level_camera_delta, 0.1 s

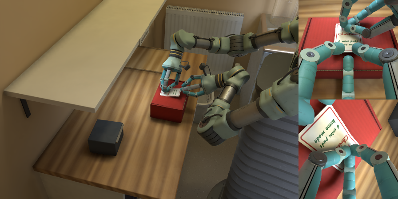R 83 793 1036, -27 74 -62, -94 -34 1, 0, tips 0 -3 146, 6 6 148, -6 6 147. L 164 770 1010, -86 45 25, 2 -44 90, 14, tips 0 15 147, 13 -7 147, -13 -7 146. Base. Camera 886, 0 64 77, 100 -1 0

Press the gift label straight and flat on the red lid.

R516505496501500499500t500504497i490492494m507493496 L496491465500515500499t500500500i500500500m500500500 B500500500
